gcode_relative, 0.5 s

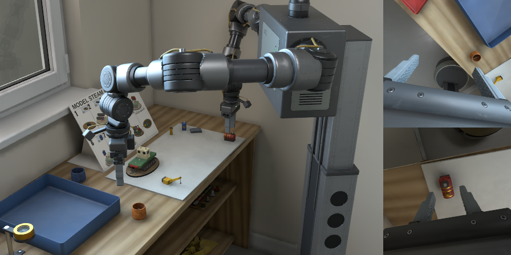R 161 -496 72, 0 0 -100, 50 86 0, 50. L 611 215 276, 0 0 -100, 0 -100 0, 110. Base. Camera 529 1555 1034, -9 -90 -42, -100 9 0

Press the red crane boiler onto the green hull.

T1 G91 G1 X-0.1 Y-0.1 Z-39.4
